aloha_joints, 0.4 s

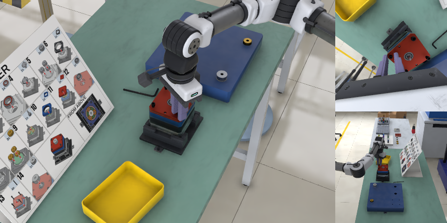R joints 17 92 -78 100 94 -101 -165, 669 277 116, 0 0 -100, 93 -37 0, 17. Torso joints 616. Camera 203 979 1024, 39 -55 -73, -81 -59 1
[0.291, 1.607, -1.364, 1.738, 1.644, -1.764, -2.878, 0.16, 0.616]

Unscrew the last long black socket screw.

[0.294, 1.639, -1.376, 1.734, 1.672, -1.747, -2.590, 0.16, 0.610]
